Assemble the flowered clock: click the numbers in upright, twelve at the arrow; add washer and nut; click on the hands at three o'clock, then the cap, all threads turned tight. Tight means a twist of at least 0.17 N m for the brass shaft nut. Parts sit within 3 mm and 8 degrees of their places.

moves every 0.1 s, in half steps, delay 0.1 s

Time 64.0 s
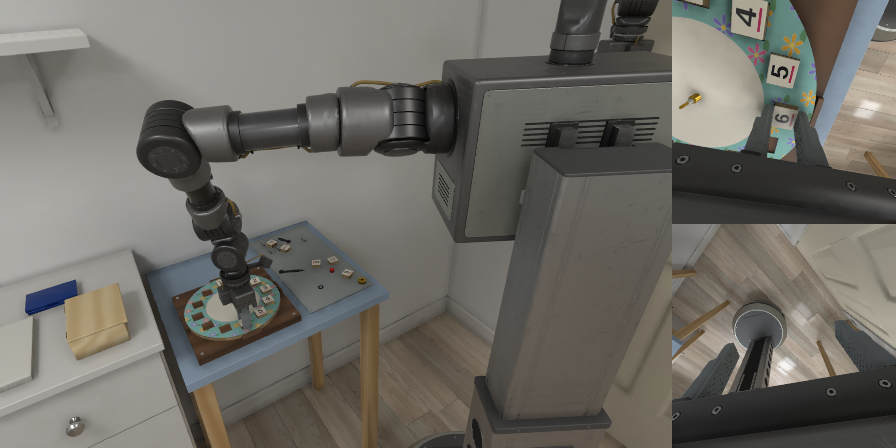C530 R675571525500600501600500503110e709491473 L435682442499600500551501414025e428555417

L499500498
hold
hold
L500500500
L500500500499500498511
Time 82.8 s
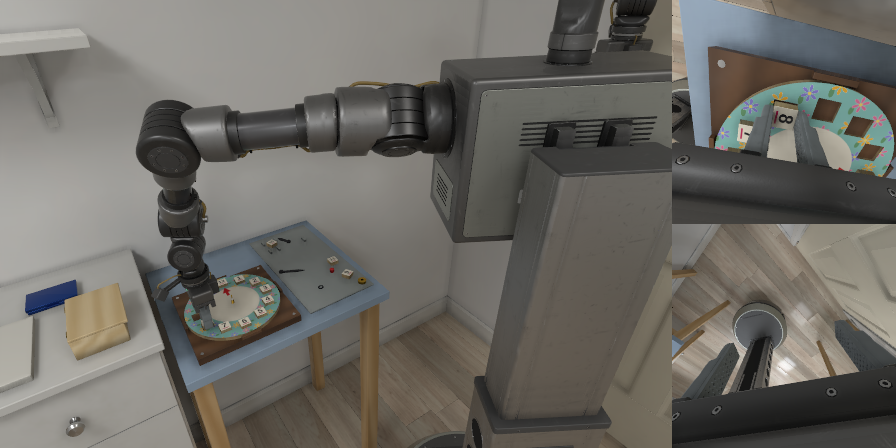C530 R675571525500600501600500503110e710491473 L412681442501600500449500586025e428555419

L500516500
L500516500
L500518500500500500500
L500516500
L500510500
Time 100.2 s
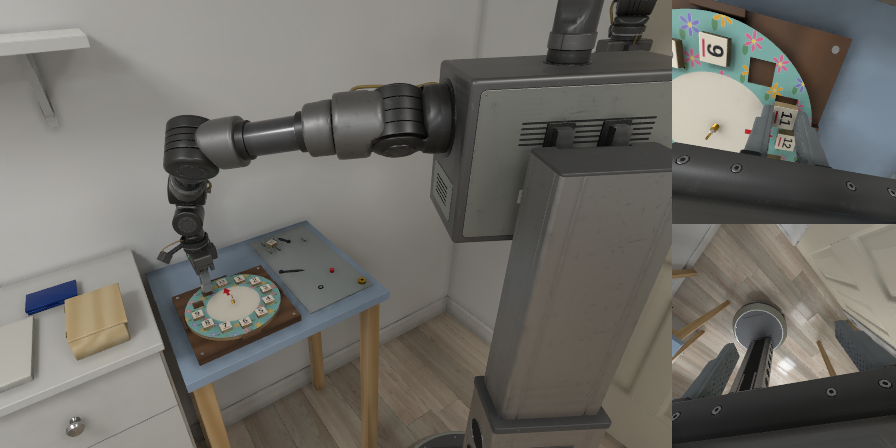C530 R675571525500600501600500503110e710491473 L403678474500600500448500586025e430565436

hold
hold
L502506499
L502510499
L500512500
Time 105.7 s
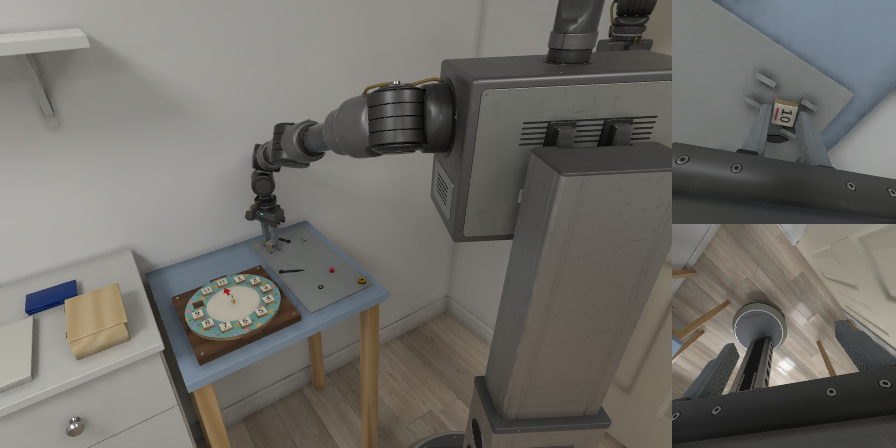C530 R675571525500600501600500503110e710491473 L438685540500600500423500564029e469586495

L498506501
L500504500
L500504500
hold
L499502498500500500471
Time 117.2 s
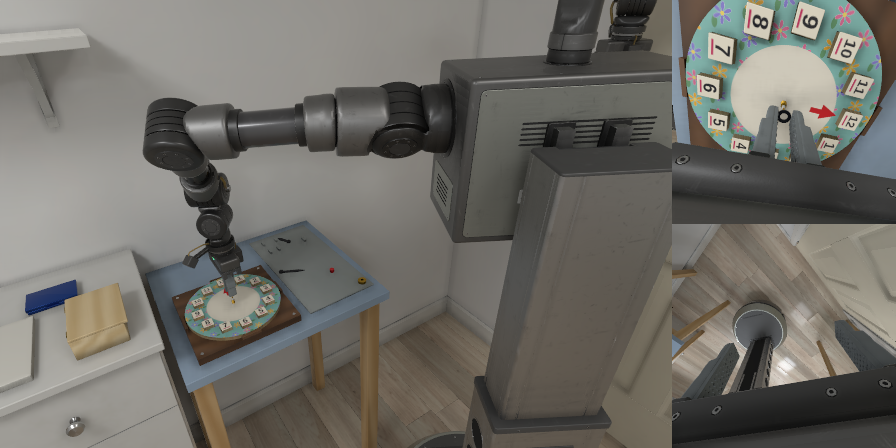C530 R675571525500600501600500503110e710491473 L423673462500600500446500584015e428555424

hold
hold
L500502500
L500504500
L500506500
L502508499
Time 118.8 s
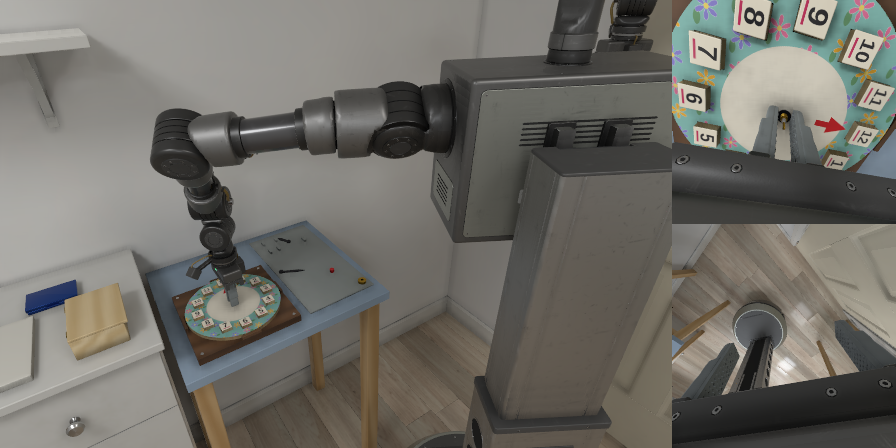C530 R675571525500600501600500503110e710491473 L424682462500600500446500584015e429561428

hold
L500500500500500500511
hold
hold
hold
L500496500
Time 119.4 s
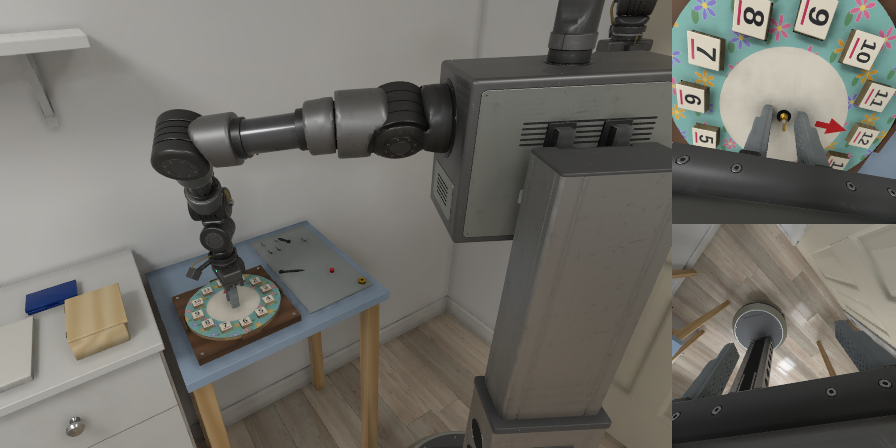C530 R675571525500600501600500503110e710491473 L424682462500600500446500584026e429561428

L502480499
L500462500
L500450500
L503450501500498500509
L519466505500496500500
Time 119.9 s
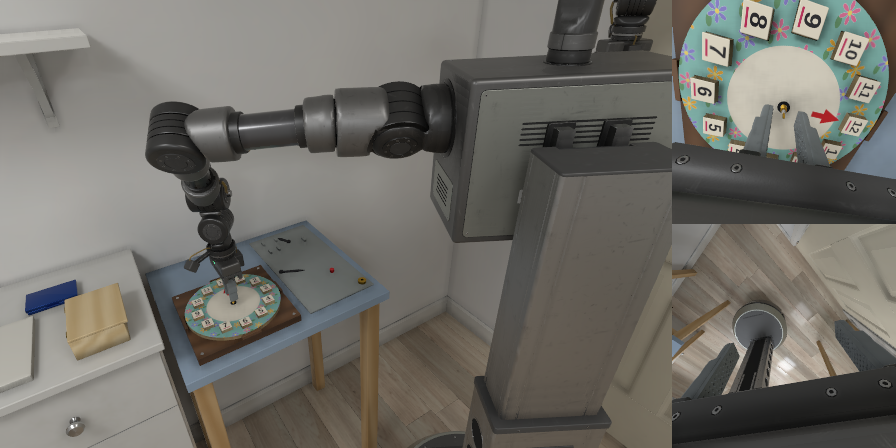C530 R675571525500600501600500503110e710491473 L424675462500600500446500584026e428557425

L538486510500490500500
L566498520500484500500
L588502526500476500500
L610500531500472500500
L621500534500470500500
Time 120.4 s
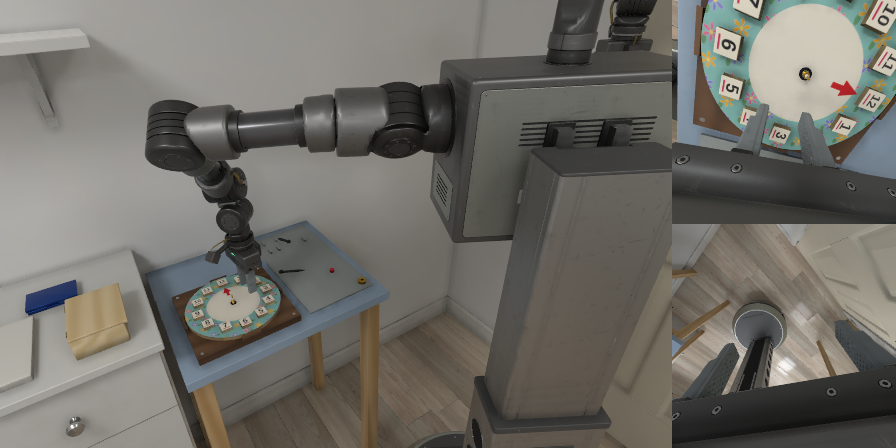C530 R675571525500600501600500503110e710491473 L437672466500600500436500577035e428556425

L624500535499468498500
L621500534499468498500e511550560
L621500534500468500500e516552572
L622500536500468500500
L624502535500468500500
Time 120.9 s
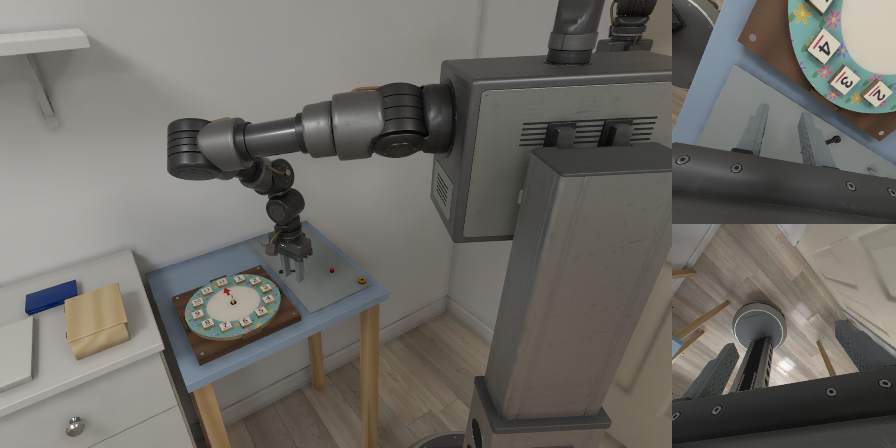C530 R675571525500600501600500503110e709491473 L467672475500600500418499557035e430567437

L622502536500468500500
L623512533500468500500
L621524534499468498500
L615536531499470498500e575560607
L601540527500472500500e574546598
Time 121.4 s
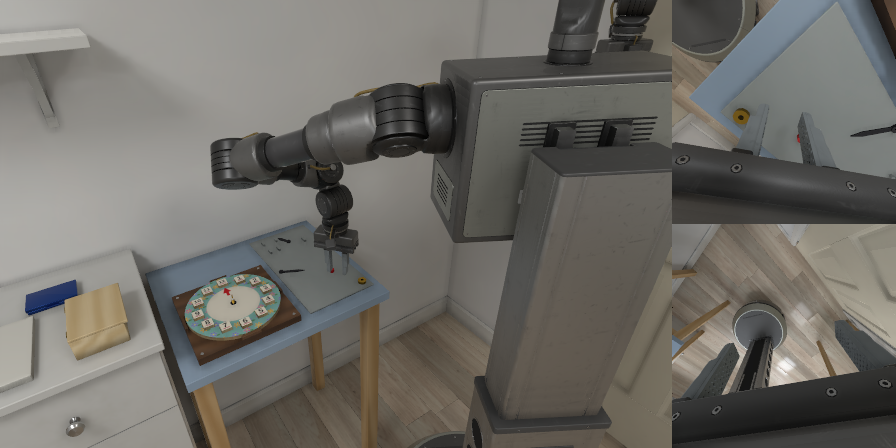C530 R675571525500600501600500503110e709491473 L496675484500600500406500534035e441584461

L576536521500478500500
L555530515500486500500
L527520507500492500500
hold
hold
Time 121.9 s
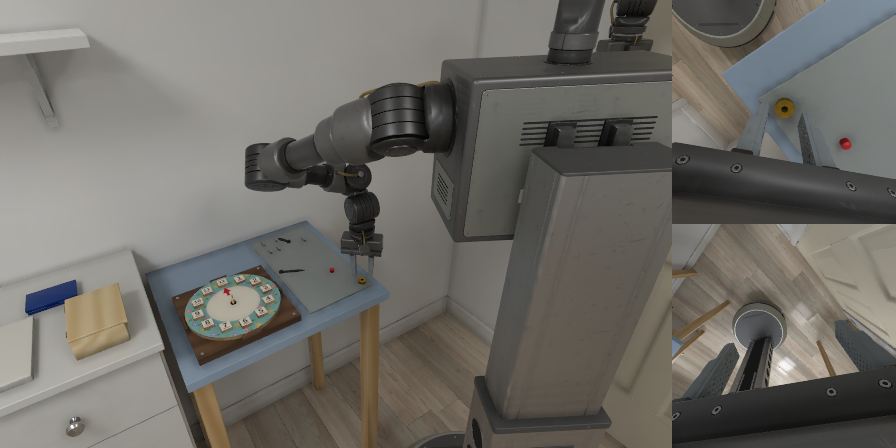C530 R675571525500600500600500503110e710491473 L511683488500600500402500521035e455593476

hold
hold
L500510500
L497520499
L497524499
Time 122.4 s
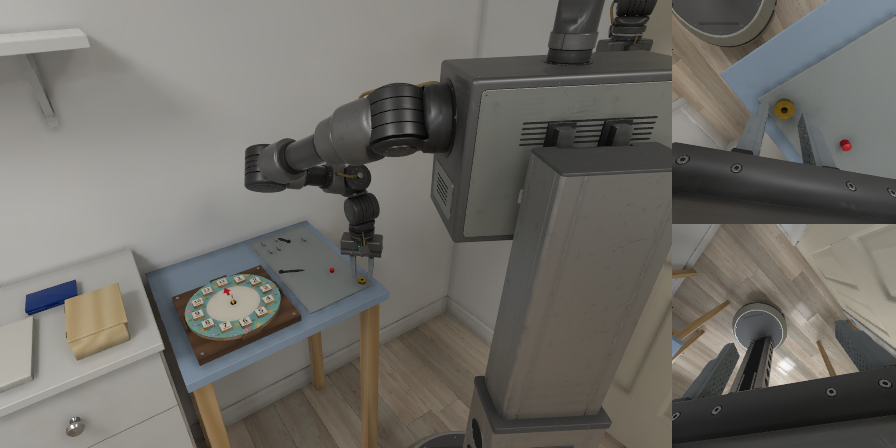C530 R675571525500600500600500503110e710491473 L511684488500600500402500521035e455593476

L499518498
L500514500
L500510500
L500506500
L502502499500500500465
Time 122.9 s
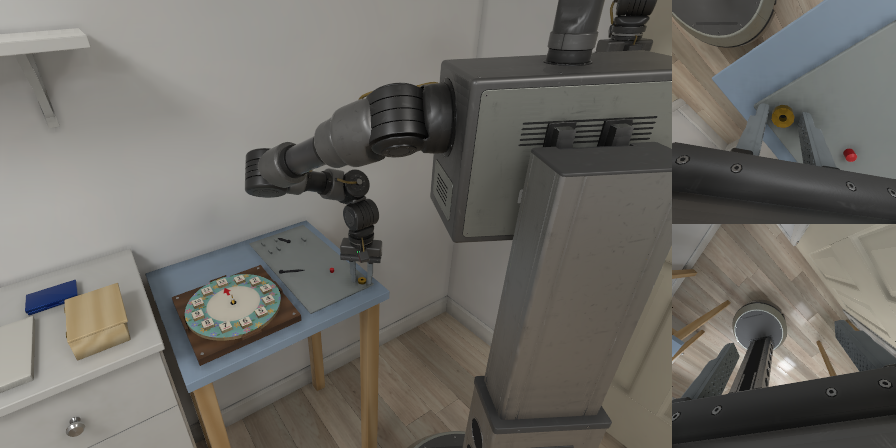C530 R675571525500600501600500503110e710491473 L510688488500600500402500521035e455596475

hold
hold
L500500500
L500496500
L500480500
L497458499
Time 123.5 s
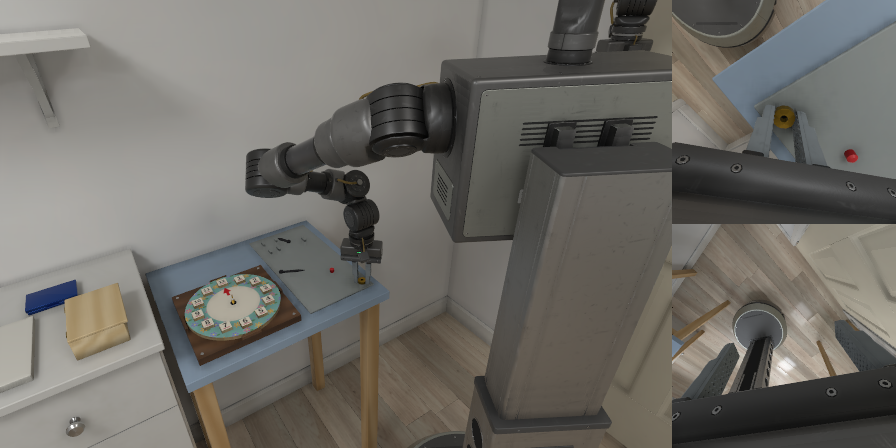C530 R675571525500600501600500503110e710491473 L511688488500600500402500521022e455596475

L482444497500492500500e481452511
L462438490500484500500e466438497
L434442480498470501500e442434464
L411452473497462499500e429438428
L390470469500452500500e425440400
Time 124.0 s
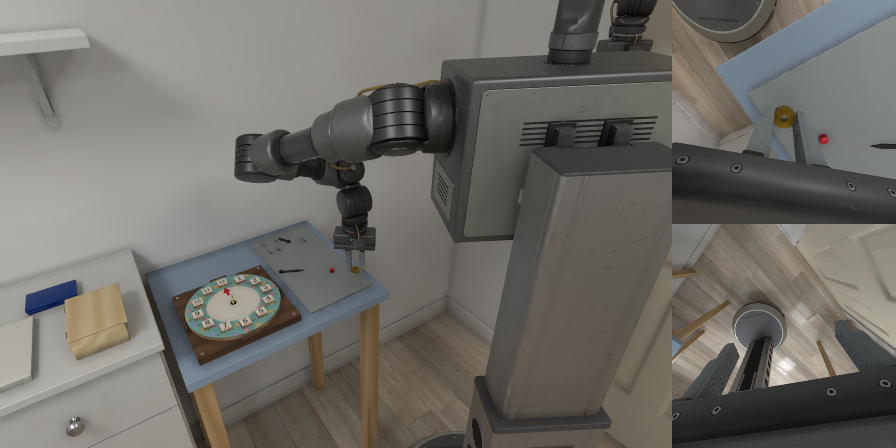C530 R675571525500600500600500503110e710491473 L504675486500600500401500511022e449585473

L381488465500448500500e429446384
L378498464500446500500
L376500465500446500500
L379500466501448502500
L378500464500448500500
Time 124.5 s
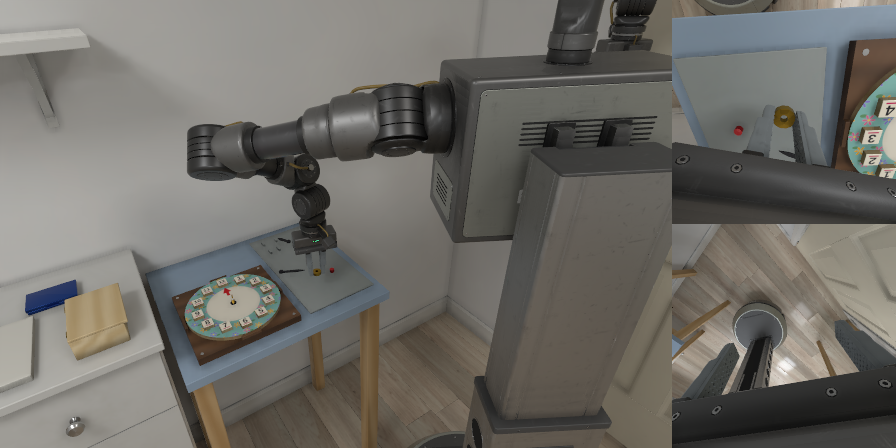C530 R675571525500600501600500503110e710491473 L476672478500600500405500469022e433572448

L378500464500446500500
L376498465502446499500
L376498465501446502500
L379498466501448502500
L387500468500450500500
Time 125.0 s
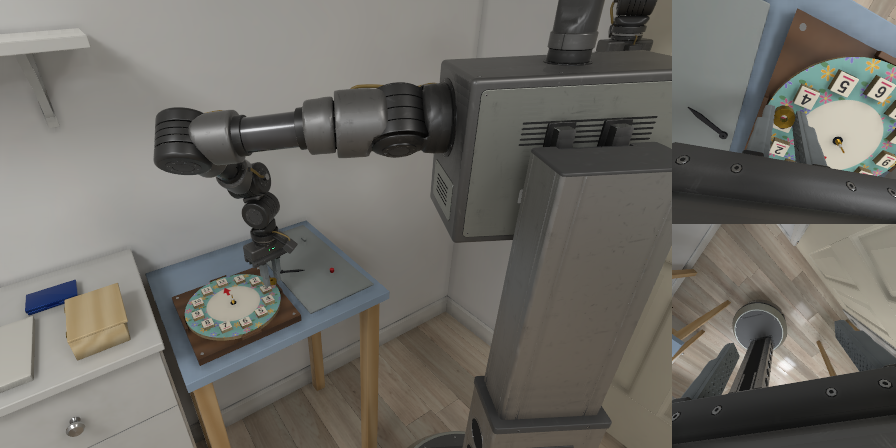C530 R675571525500600501600500503110e710491473 L447672469500600500428500431022e429559429

L400500470500456500500
L423504477500466500500
L447508484501476502500
L473508493
hold
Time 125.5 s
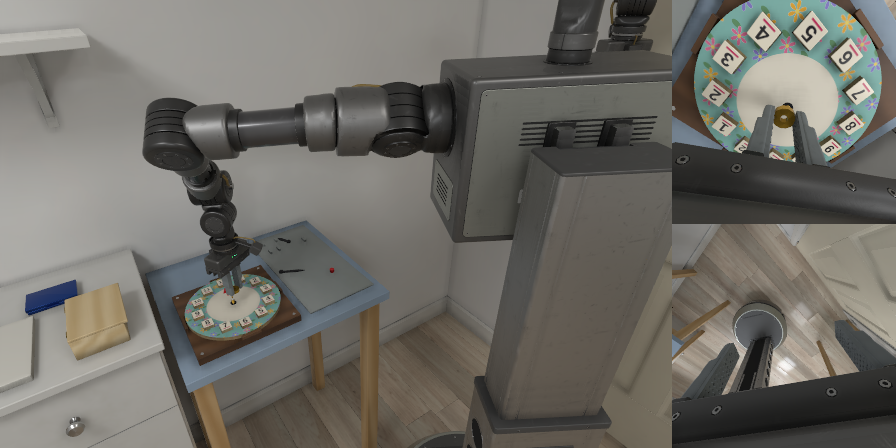C530 R675571525500600501600500503110e710491473 L425673463500600500454500411022e428555424

hold
hold
hold
L500500500
L501502502
L501506502
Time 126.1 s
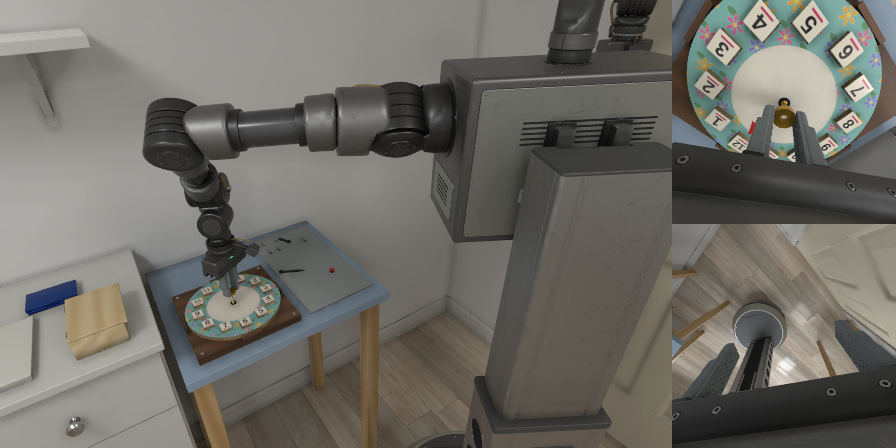C530 R675571525500600501600500503110e710491473 L424673462500600500456500410022e428555424

L500508500
L500514500
L500518500
L502522499
L499522498
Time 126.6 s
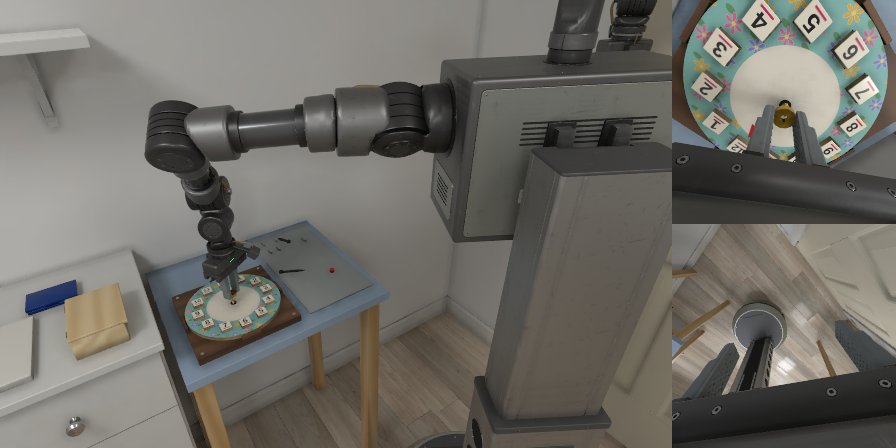C530 R675571525500600501600500503110e710491473 L424676463500600500456500410022e428557425

L500522500
L500520500
hold
L500504500
hold
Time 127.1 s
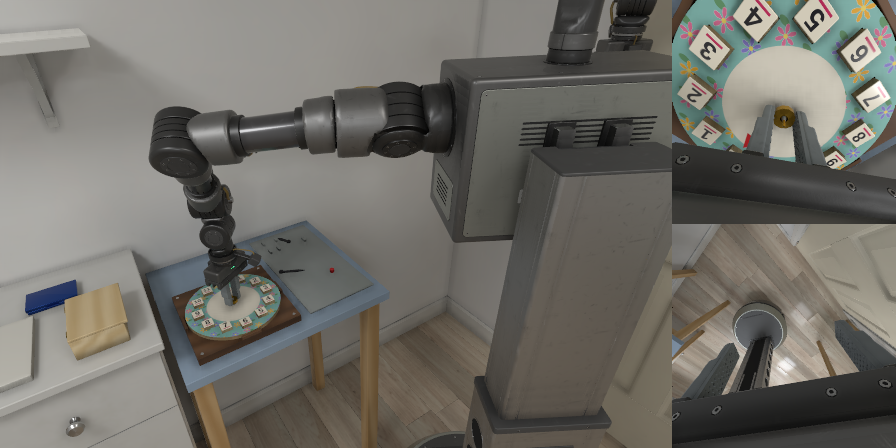C530 R675571525500600501600500503110e710491473 L424681463500600500456500410022e428560427

hold
L500502500500544500500
L500502500500590500500
L500502500500618500500
L500502500500622500500
L501502502500624500500
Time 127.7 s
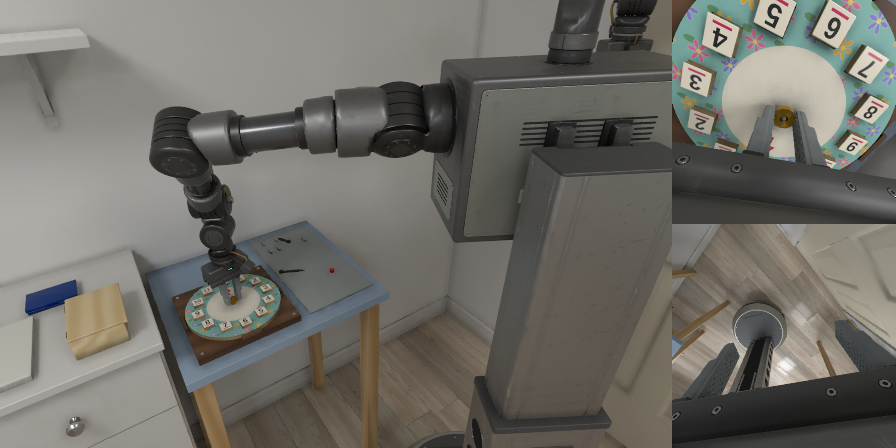C530 R675571525500600501600500503110e710491473 L424681463500600500421500439022e429560427

L501502502500624500500
L501502502500622500500
L501502502500622500500
L501502502500622500500
L501502502500622500500
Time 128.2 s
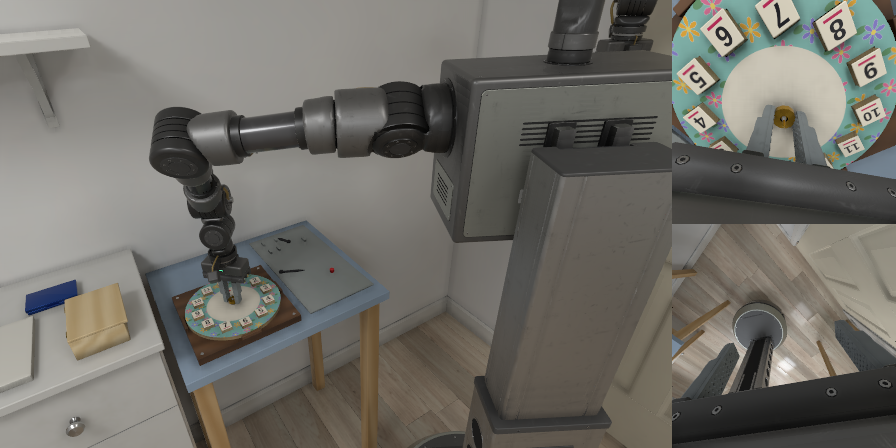C530 R675571525500600501600500503110e710491473 L424681463500600500407500536022e429560427

L501502502500622500500
L503502501500624500500
L503502501500624500500
L503502501500624500500
L503502501500622500500
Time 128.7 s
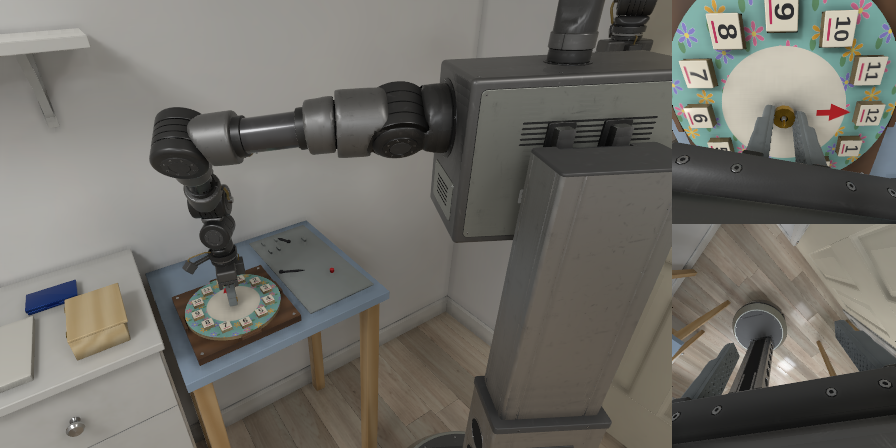C530 R675571525500600501600500503110e710491473 L424681463500600500481500598022e429560427

L503502501500622500500
L503502501500624500500
L503502501500622500500
L503502501500624500500
L503502501500624500500
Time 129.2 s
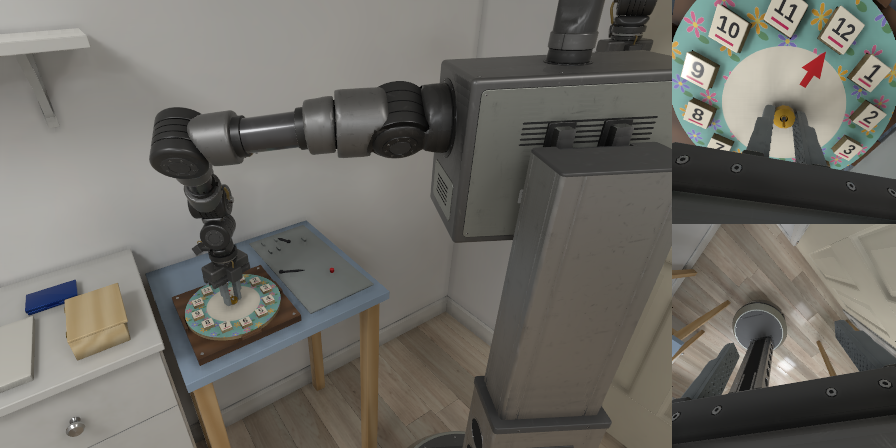C530 R675571525500600501600500503110e710491473 L424681463499600500573500568022e429560427

L503502501500622500500
L502502499499622498500
L502502499499622498500
L502502499500624500500
L502502499500624500500
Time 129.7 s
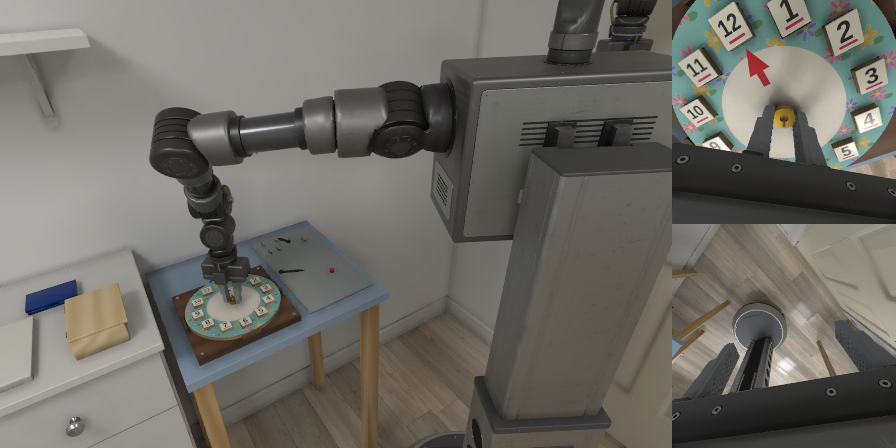C530 R675571525500600501600500503110e710491473 L424681463500600500596500474022e429560427

L502502499500622500500
L502502499500622500500
L502502499500614500500
L502502499500576500500
L502502499500534500500
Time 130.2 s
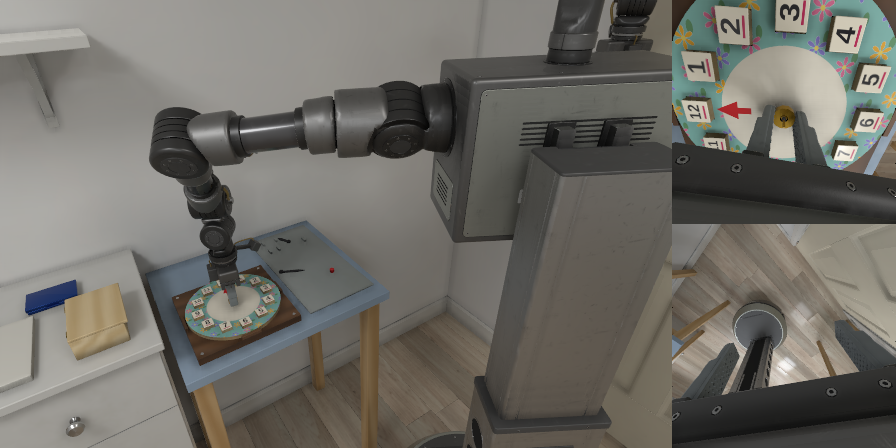C530 R675571525500600501600500503110e710491473 L424681463500600500529500404022e428560427

hold
hold
L502500499500500500511
L500500500500492500500
L500500500500456500500
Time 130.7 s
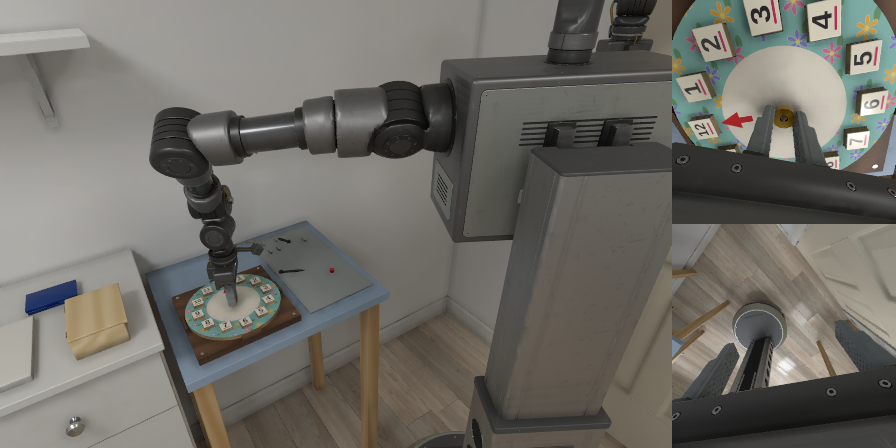C530 R675571525500600501600500503110e710491473 L424681463500600500514500401026e428560427

L500498500500414500500
L502498499500390500500
L500498500500384500500
L500500500500382500500
L500500500500382500500
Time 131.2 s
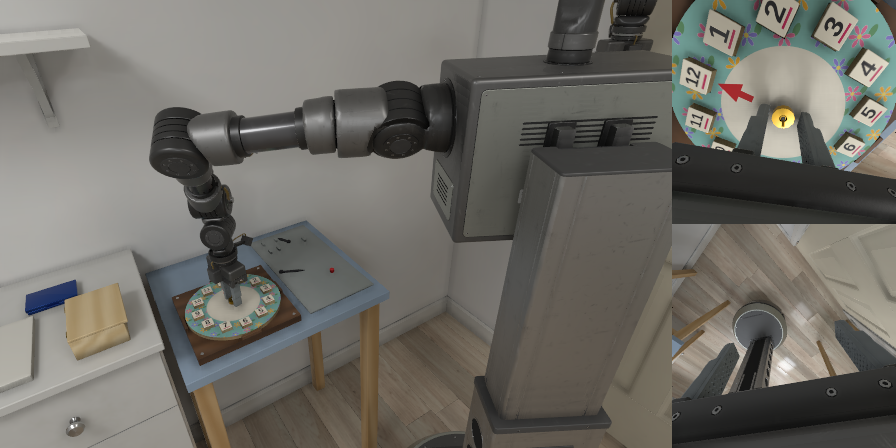C530 R675571525500600501600500503110e710491473 L424681462500600500578500437033e429560427

L500500500500382500500
L500500500500382500500
L500500500500382500500
L500500500500382500500
L500500500500382500500
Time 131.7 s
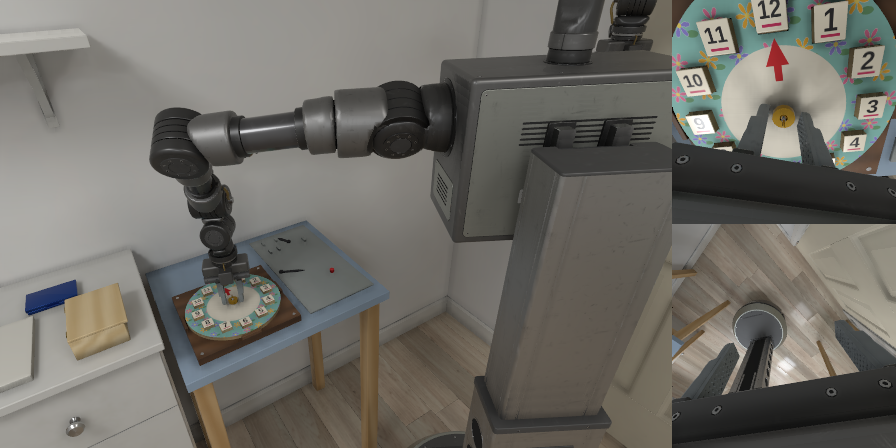C530 R675571525500600501600500503110e710491473 L424681462500600500596500530033e429560427

L500500500500382500500
L500500500500382500500
L500500500500382500500
L500500500500382500500
L500500500500382500500
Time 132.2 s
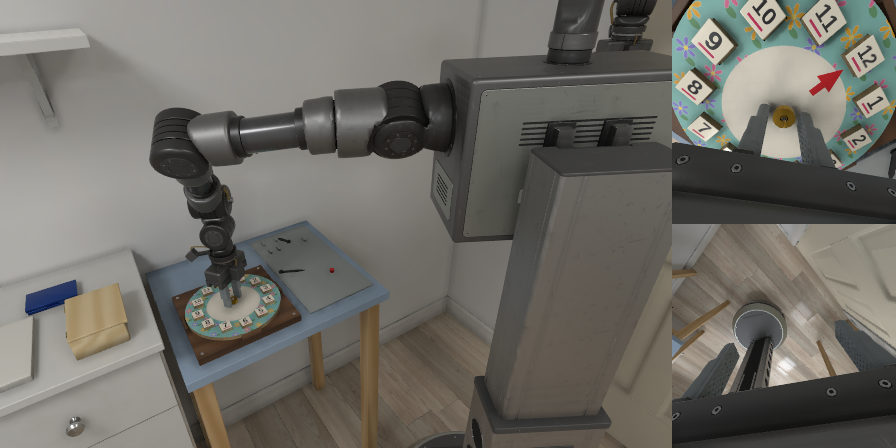C530 R675571525500600501600500503110e710491473 L424681463500600500529500596033e429560427

L500500500500382500500
L502498499500382500500
L502498499500382500500
L500500500500382500500
L500500500500382500500
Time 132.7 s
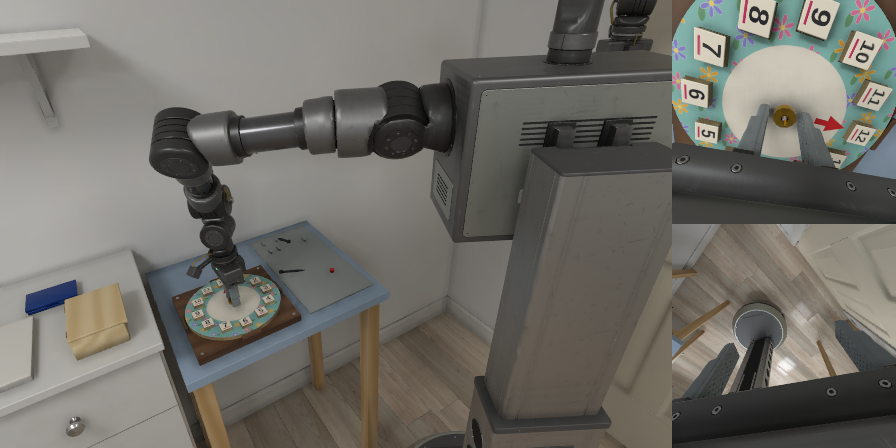C530 R675571525500600501600500503110e710491473 L424681462500600500436500577033e429560427

L500500500500382500500
L500500500500382500500
L500500500500382500500
L500500500500382500500
L500500500500382500500
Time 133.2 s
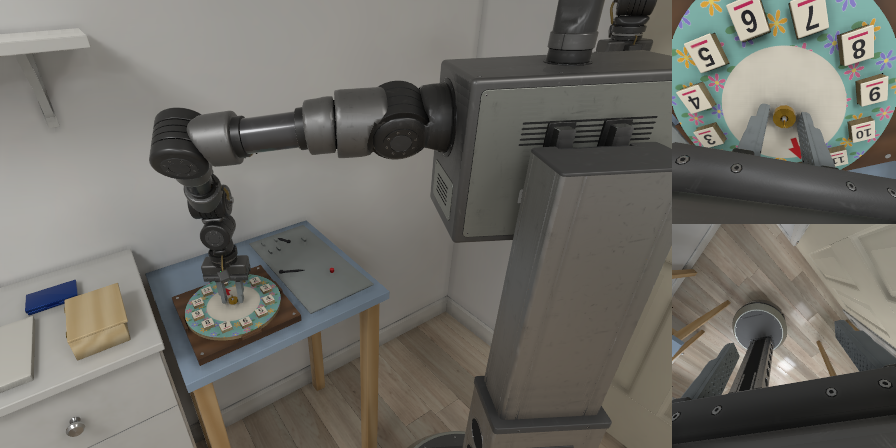C530 R675571525500600501600500503110e710491473 L424681463500600500401500490033e429560427

L500500500500382500500
L500500500500388500500
L500500500500424500500
hold
hold
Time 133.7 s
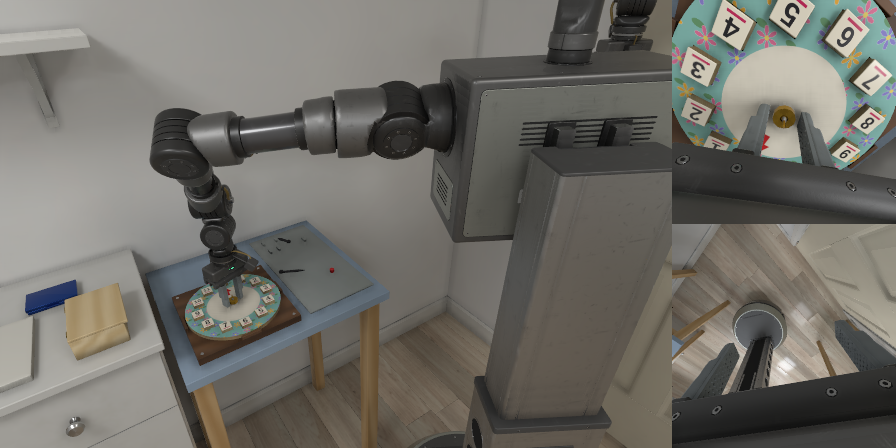C530 R675571525500600501600500503110e710491473 L424681463500600500439500420033e429560427

L502498499502500499467
hold
L500498500500500500500
L500500500
hold
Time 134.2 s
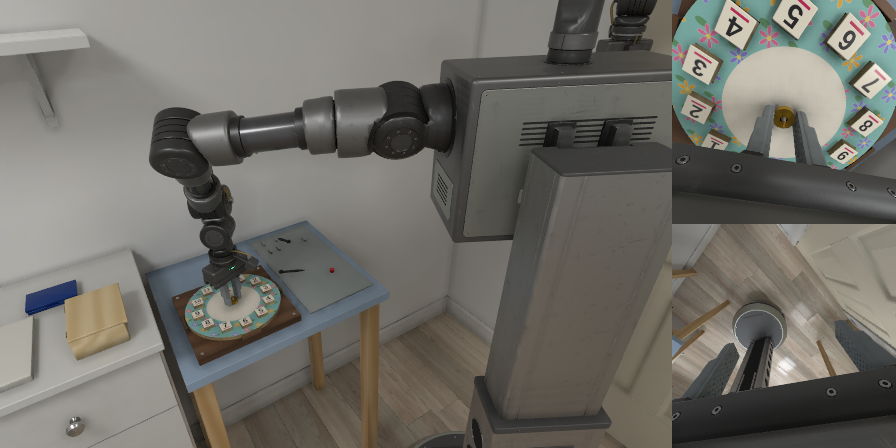C530 R675571525500600501600500503110e710491473 L424681462500600500440500420023e429560427

hold
L501500502500508500500
L501502502500544500500
L500502500500584500500
L501502502500610500500
L501502502500618500500
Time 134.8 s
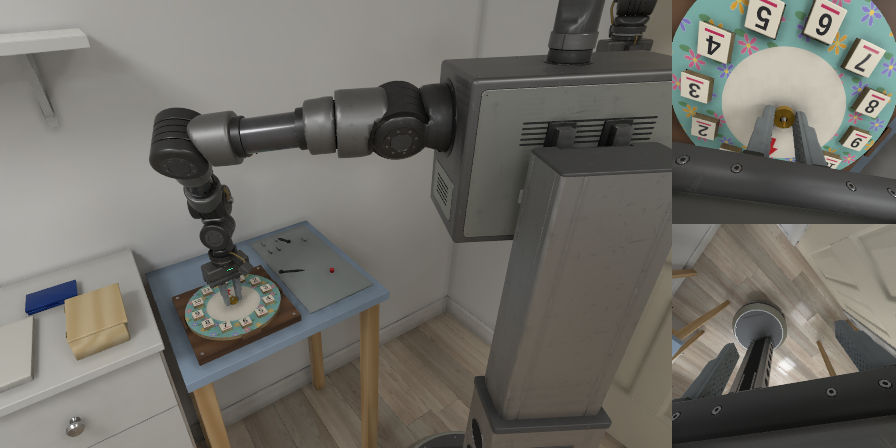C530 R675571525500600501600500503110e710491473 L424681462500600500416500446022e429560427

L501502502500618500500
L501502502500618500500
L501502502500618500500
L501502502500620500500
L501502502500618500500
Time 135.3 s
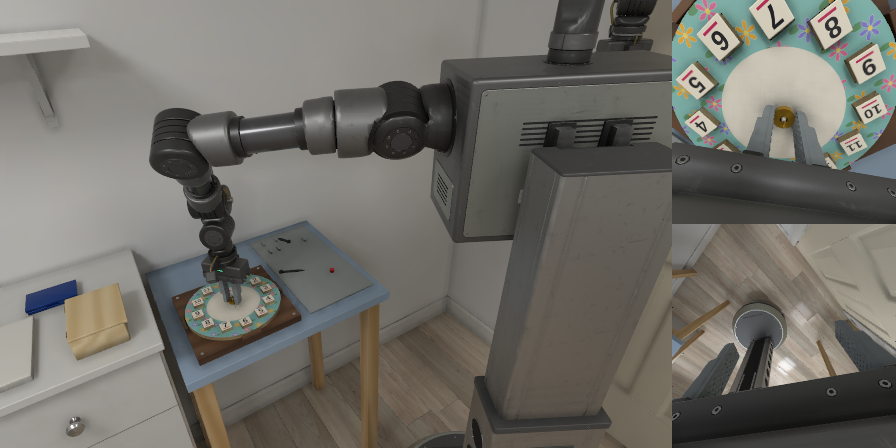C530 R675571525500600501600500503110e710491473 L424681462500600500408500540022e429560427

L503502501500618500500
L503502501500618500500
L503502501500618500500
L503502501500620500500
L503502501500620500500
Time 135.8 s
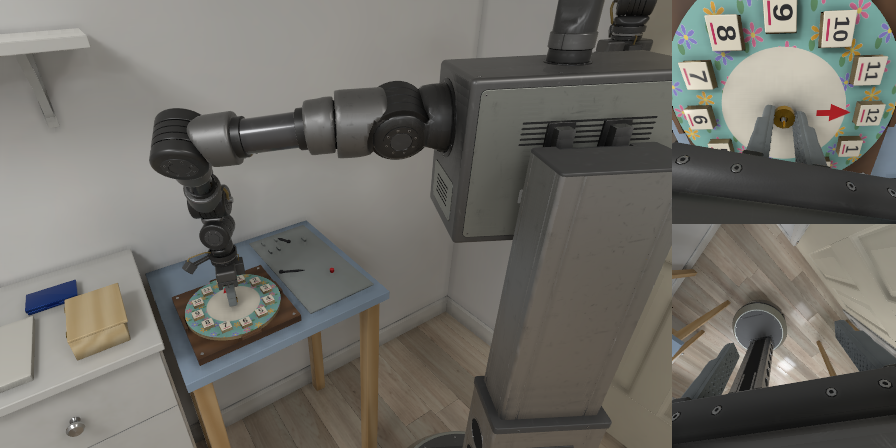C530 R675571525500600501600500503110e710491473 L424681462500600500482500598022e429560427

L503502501500618500500
L503502501500618500500
L503502501500618500500
L503502501500618500500
L502502499500618500500
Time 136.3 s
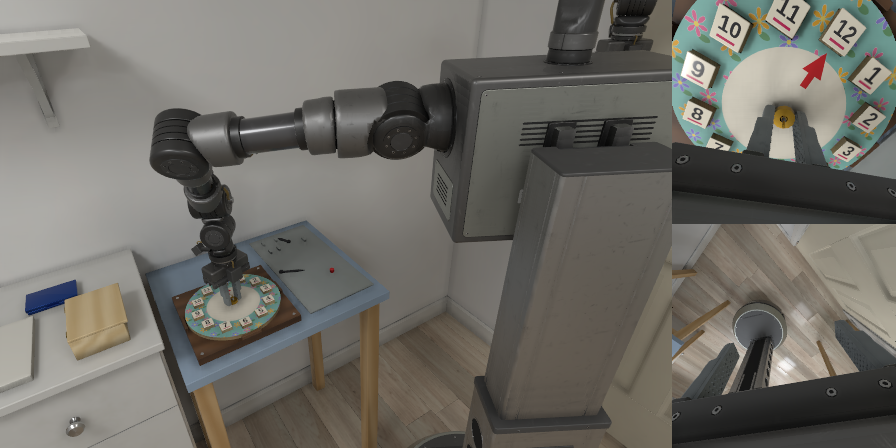C530 R675571525500600501600500503110e710491473 L424681463500600500572500570022e429560427

L502502499499618498500
L502502499499618498500
L502502499500618500500
L502502499500618500500
L502502499500618500500
